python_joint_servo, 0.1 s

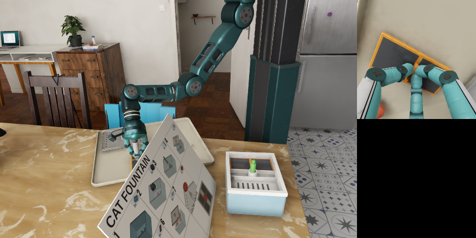R joints -11 37 64 38 -87 110, 576 163 29, 1 0 -100, -11 -99 0, 2, tips 0 -14 152, 6 3 152, -6 4 151. Torso joints 623. Base. Camera 614 988 592, -22 -86 -46, -96 28 -6
arm.servo_j([-0.187, 0.638, 1.123, 0.664, -1.526, 1.913])
arm.gripper.move(0.002)
arm.move_thumb(0.000, -0.014, 0.152)
arm.move_index(0.006, 0.003, 0.152)
arm.move_middle(-0.006, 0.004, 0.151)
torso.move(0.623)
base.move(0.000, 0.000, 0.000)

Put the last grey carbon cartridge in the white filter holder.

arm.servo_j([-0.189, 0.638, 1.143, 0.663, -1.544, 1.928])
arm.move_thumb(0.000, 0.000, 0.145)
arm.move_index(-0.013, -0.007, 0.139)
arm.move_middle(0.011, -0.007, 0.139)
